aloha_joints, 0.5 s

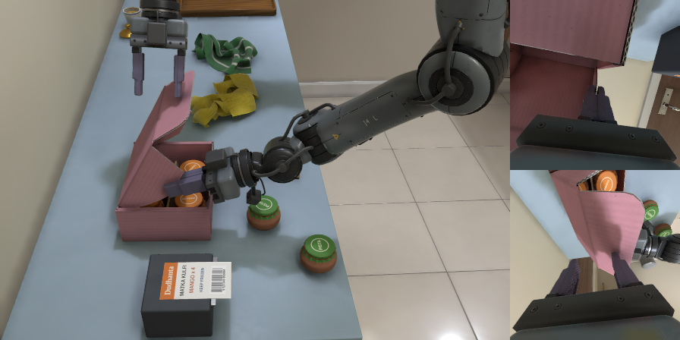R joints 60 10 -90 76 -53 -12 43, 441 111 281, -2 45 -89, -98 -18 -7, 59. L joints -16 2 -26 67 39 17 20, 402 203 134, 94 19 -28, -20 98 0, 5. Torso joints 748. Base. Camera 147 880 754, 12 -77 -63, -99 -16 1
[-0.288, 0.040, -0.452, 1.169, 0.680, 0.305, 0.344, 0.05, 1.050, 0.168, -1.566, 1.319, -0.929, -0.206, 0.750, 0.63, 0.748, 0.000, 0.000, 0.000]

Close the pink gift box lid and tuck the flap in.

[-0.288, 0.041, -0.453, 1.180, 0.678, 0.292, 0.340, 0.00, 0.984, 0.120, -1.641, 1.166, -0.815, -0.164, 0.649, 0.63, 0.748, 0.000, 0.000, 0.000]
